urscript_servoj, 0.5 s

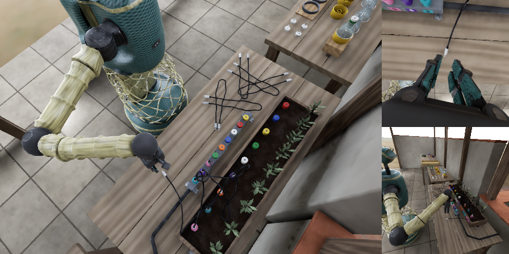R joints 80 78 114 110 93 104 49, 625 -510 150, 0 -1 -100, -29 -96 0, 26. Torso joints 522. Camera 930 -606 1100, -28 30 -91, 81 59 -5
servoj([1.4023, 1.3633, 1.9880, 1.9229, 1.6178, 1.8189, 0.8554])
rq_move(196)
set_torso([0.522])

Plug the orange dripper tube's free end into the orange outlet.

servoj([1.3926, 1.3502, 1.9719, 1.8966, 1.6003, 1.7986, 0.8377])
